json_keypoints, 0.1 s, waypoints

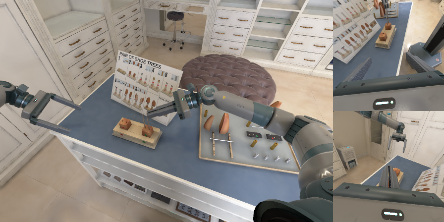R 590 -111 180, 19 93 -31, 98 -20 0, 5. L 721 220 134, -24 -75 -62, -95 30 0, 128. Base. Head -19 46. Camera 133 -27 679, 65 -23 -72, -33 -95 0
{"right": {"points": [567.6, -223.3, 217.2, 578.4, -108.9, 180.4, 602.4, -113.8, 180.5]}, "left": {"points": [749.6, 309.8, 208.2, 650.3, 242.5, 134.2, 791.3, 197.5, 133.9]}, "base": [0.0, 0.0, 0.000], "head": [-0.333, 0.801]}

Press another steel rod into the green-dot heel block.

{"right": {"points": [567.0, -224.1, 211.5, 580.1, -110.2, 174.8, 599.7, -114.2, 174.8]}, "left": {"points": [749.9, 310.4, 208.0, 650.5, 243.2, 134.0, 791.5, 198.1, 133.6]}}
